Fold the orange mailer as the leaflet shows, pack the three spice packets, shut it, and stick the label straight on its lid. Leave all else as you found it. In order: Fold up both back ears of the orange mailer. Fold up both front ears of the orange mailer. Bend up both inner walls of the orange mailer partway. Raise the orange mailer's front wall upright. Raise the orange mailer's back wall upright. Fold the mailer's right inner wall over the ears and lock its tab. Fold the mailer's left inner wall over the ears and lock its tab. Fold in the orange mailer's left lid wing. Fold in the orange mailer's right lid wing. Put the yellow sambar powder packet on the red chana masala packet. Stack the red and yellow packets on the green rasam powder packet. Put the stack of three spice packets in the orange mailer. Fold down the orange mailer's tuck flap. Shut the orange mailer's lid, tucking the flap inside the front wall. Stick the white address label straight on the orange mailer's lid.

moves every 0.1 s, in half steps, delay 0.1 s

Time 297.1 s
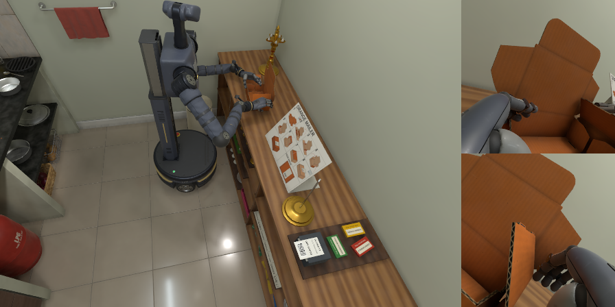C553 R576783556561575526568434531045t515517624i520577626m504577625r488577621l473580609e503754460 L556783612517531407406533493089t518498626i521395624m504393624r487392621l472394601e447786650

Ri501500499
hold
R500502500i501500500
hold
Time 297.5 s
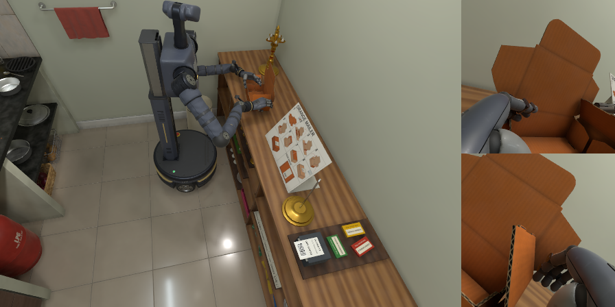C553 R576783556560575526569434531045t515517624i521576625m504577625r488577621l473580609e503755460 L556783612517531407406533493089t518498626i521395624m504393624r487392621l472394601e447786650

hold
R497498517487492495500
R496496533473484491500
R495494540468482489500
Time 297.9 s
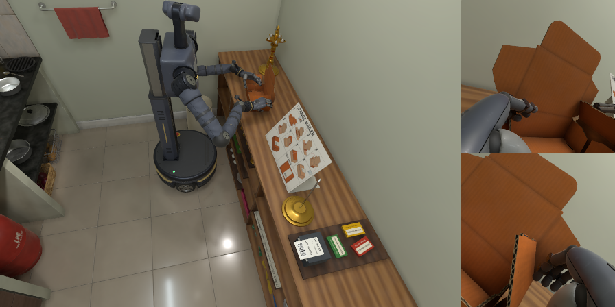C553 R576782558561575523566435538045t515517624i521577626m504577625r488577621l473580609e506753461 L556783612517531407406533493089t518498626i521395624m504393624r487392621l472394601e447786650

R495496536469482491500
R495496531470482492500i501499500
R499500525469482495500e536464516
R499502525469480495500e536460516
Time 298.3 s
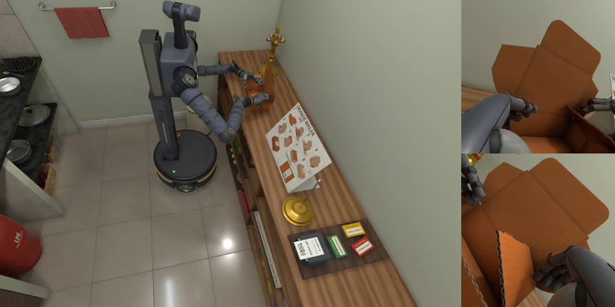C553 R575781566564576513554444563045t515517624i521577626m504577625r488577621l473580609e513748465 L556783612517531407406533493089t518497626i521395624m504393624r487392621l472394601e447786650

R500504522471480494500 L504502500
R500508513476478492500
R501514506479476488500 L504502500
R501520502478480486500
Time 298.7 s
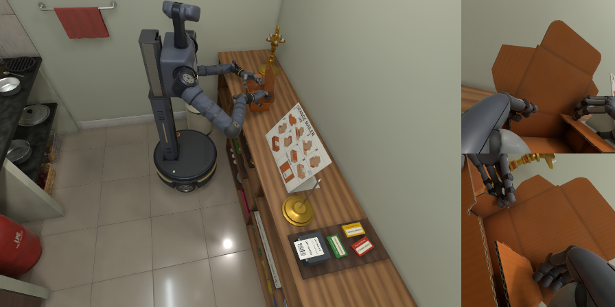C553 R575782569567574509541453579045t515517624i521577626m504577625r488577621l473580609e517742467 L557783613517531406406533493089t518498626i521395624m504393624r487392621l472394601e448786650

R501520502477488484500
R501514502484496490500 L503502501
hold
Ri500498499
